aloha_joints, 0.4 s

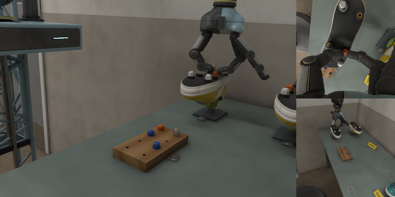R joints -38 33 -6 107 6 39 12, 595 344 954, 0 1 -100, 96 27 0, 8, tips 0 -17 158, 30 125 157, 0 14 161, -30 124 157. Torso joints 525. Camera 819 -349 1083, -52 80 -30, 83 55 6
[-0.658, 0.581, -0.113, 1.876, 0.103, 0.684, 0.209, 0.05, 0.000, -0.017, 0.158, 0.030, 0.125, 0.157, 0.000, 0.014, 0.161, -0.030, 0.124, 0.157, 0.525]

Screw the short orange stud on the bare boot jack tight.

[-0.819, 0.600, -0.321, 1.880, 0.282, 0.699, 0.825, 0.00, 0.000, -0.015, 0.156, 0.030, 0.115, 0.165, 0.000, 0.008, 0.158, -0.030, 0.114, 0.165, 0.525]
